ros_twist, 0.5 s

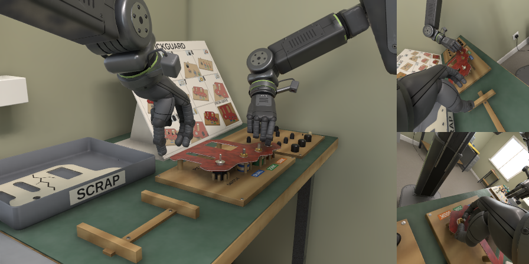R 464 -122 29, -4 5 -100, -72 69 6, 3, tips 15 28 90, 15 51 90, 5 36 59, -8 34 53, -18 33 47. L 383 179 108, 0 0 -100, -38 92 0, 40, tips 13 -13 104, 20 -66 105, 6 -65 105, -8 -34 56, -18 -33 50. Base. Camera -68 461 273, 78 -57 -26, -59 -81 1

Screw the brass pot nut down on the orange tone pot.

right_twist: {linear: {x: 0.002, y: -0.006, z: -0.002}, angular: {x: 0.01, y: 0.00, z: -1.35}}
right_gripper: {position: 0.000}
right_thumb: {thumb_x: -0.002, thumb_y: -0.006, thumb_z: 0.002}
right_index: {index_x: -0.001, index_y: 0.006, index_z: 0.002}
right_middle: {middle_x: 0.000, middle_y: 0.000, middle_z: 0.000}
right_ring: {ring_x: 0.000, ring_y: 0.000, ring_z: 0.000}
right_little: {little_x: 0.000, little_y: 0.000, little_z: -0.002}
left_twist: {linear: {x: -0.001, y: -0.002, z: 0.001}, angular: {x: 0.00, y: 0.00, z: 0.00}}
left_gripper: {position: 0.039}
left_thumb: {thumb_x: 0.000, thumb_y: 0.000, thumb_z: 0.000}
left_index: {index_x: 0.000, index_y: 0.000, index_z: 0.000}
left_middle: {middle_x: 0.000, middle_y: 0.000, middle_z: 0.000}
left_ring: {ring_x: 0.000, ring_y: 0.000, ring_z: 0.000}
left_little: {little_x: 0.000, little_y: 0.000, little_z: 0.000}
cmd_vel: {linear: {x: 0.000, y: 0.000}, angular: {z: 0.000}}
